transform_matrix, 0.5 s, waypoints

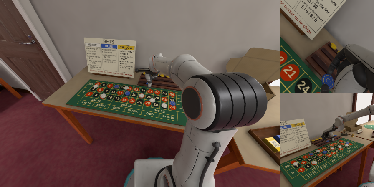R 681 80 51, 1 -1 -100, 100 4 1, 19, tips 24 38 155, 24 93 157, 9 63 93, -14 59 83, -31 58 75. Base. Camera 24 155 565, 73 -1 -69, -2 -100 0
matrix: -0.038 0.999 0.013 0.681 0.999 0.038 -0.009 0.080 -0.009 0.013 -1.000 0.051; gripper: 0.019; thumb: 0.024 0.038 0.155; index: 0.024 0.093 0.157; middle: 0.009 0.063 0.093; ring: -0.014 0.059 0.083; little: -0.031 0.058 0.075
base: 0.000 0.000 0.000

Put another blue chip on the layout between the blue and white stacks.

matrix: -0.040 0.999 0.008 0.621 0.999 0.040 -0.002 0.272 -0.002 0.008 -1.000 0.051; gripper: 0.004; thumb: 0.024 0.041 0.154; index: 0.025 0.089 0.155; ring: -0.014 0.060 0.083
